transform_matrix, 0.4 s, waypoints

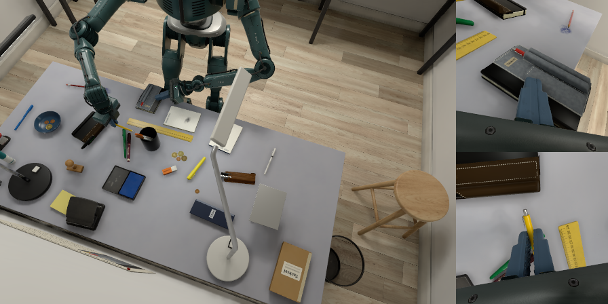R 572 -229 63, -2 -2 -100, -98 22 1, 7. L 384 -90 29, 26 -89 -38, -96 -28 -2, 0. Base. Camera 1106 294 1111, -42 -2 -91, -15 99 5
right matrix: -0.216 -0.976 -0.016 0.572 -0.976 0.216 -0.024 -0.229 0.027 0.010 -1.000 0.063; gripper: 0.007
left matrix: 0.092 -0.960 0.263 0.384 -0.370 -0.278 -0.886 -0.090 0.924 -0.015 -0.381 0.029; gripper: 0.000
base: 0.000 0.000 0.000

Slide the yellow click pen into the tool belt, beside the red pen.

right matrix: 0.439 -0.899 0.009 0.555 -0.898 -0.439 -0.040 -0.212 0.040 0.010 -0.999 0.060; gripper: 0.004
left matrix: 0.113 -0.958 0.262 0.384 -0.406 -0.285 -0.868 -0.087 0.907 -0.009 -0.421 0.014
